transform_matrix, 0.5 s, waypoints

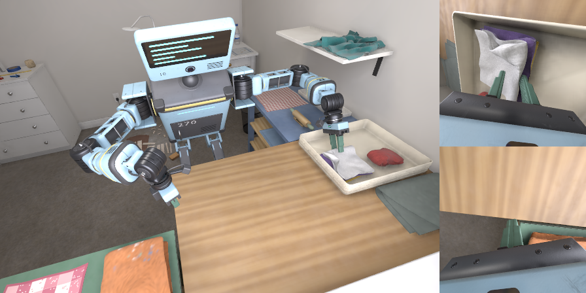R 562 -156 870, -5 13 -99, 94 34 0, 0. L 449 569 820, 50 0 -87, -87 1 -50, 33. Base. Camera 1069 -70 1488, -77 14 -63, 24 97 -8
right matrix: -0.339 0.940 -0.047 0.562 0.931 0.342 0.131 -0.156 0.139 0.001 -0.990 0.870; gripper: 0.000
left matrix: -0.006 -0.865 0.502 0.449 -1.000 0.010 0.004 0.569 -0.009 -0.502 -0.865 0.820; gripper: 0.033
base: 0.000 0.000 0.000

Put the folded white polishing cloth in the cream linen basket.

right matrix: -0.339 0.940 -0.046 0.562 0.931 0.342 0.131 -0.156 0.139 0.001 -0.990 0.870; gripper: 0.039
left matrix: -0.009 -0.951 0.308 0.517 -1.000 0.011 0.005 0.559 -0.008 -0.308 -0.951 0.869; gripper: 0.042
